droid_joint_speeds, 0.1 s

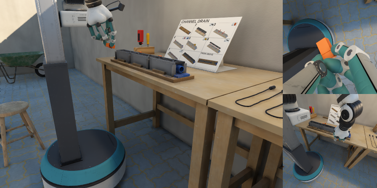R joints 93 31 111 23 50 42, 112 -455 1038, 31 16 -94, -83 -44 -35, 18, tips 0 29 97, 15 -4 150, 5 -10 114, -6 -9 116, -16 -4 151. Torso joints 823. Base. Camera -107 -1252 1100, 40 85 -34, 90 -43 -1

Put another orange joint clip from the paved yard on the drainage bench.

[-0.46, -0.41, 0.59, 0.16, -0.52, -0.03, 0.89, 0.000, 0.000, 0.000, 0.000, 0.000, 0.000, 0.000, 0.000, 0.000, 0.000, 0.000, 0.000, 0.000, 0.000, 0.000, 0.000, 0.000, 0.000, 0.00]
